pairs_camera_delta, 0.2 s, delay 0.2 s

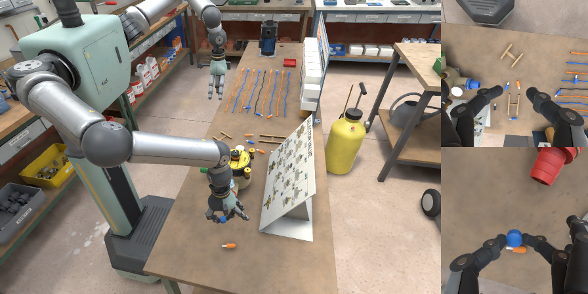R 9 256 895, 5 75 66, 96 -21 17, 18, tips 0 -19 144, 23 80 144, 0 16 145, -23 84 143. L -1 -274 1180, 5 75 65, 21 -65 73, 33, tips 0 26 145, 23 -102 129, 0 -24 147, -23 -102 129. Base. Camera 857, -5 -76 -65

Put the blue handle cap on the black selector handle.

R: position x=+3 y=-32 z=-7 rotation rx=-0.3 ry=-4.6 rz=-3.8 grip=-15 thumb thumb_x=+0 thumb_y=+13 thumb_z=-5 index index_x=+0 index_y=-1 index_z=+0 middle middle_x=+0 middle_y=-19 middle_z=-8 ring ring_x=+0 ring_y=+5 ring_z=-4 | L: position x=+0 y=+0 z=+0 grip=-1 thumb thumb_x=+0 thumb_y=+0 thumb_z=+0 index index_x=+0 index_y=+0 index_z=+1 middle middle_x=+0 middle_y=+0 middle_z=+0 ring ring_x=+0 ring_y=+1 ring_z=+0 | base forward=+0 left=+0 turn_left=+0.0
